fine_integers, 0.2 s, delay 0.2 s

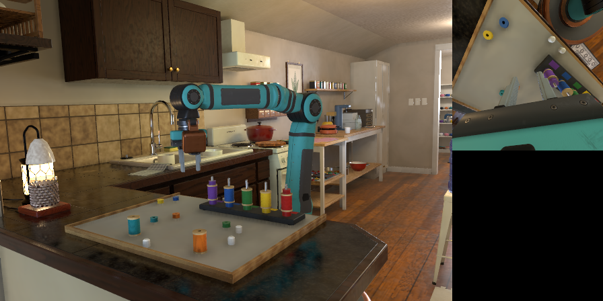R 508 77 144, -1 1 -100, -97 26 1, 39. Camera 1010 1173 337, -50 -86 -12, -86 51 -4
50752,7655,14388,19155,-24899,-133,3850

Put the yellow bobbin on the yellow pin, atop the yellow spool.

55819,-2520,10472,22268,-22145,-111,3850
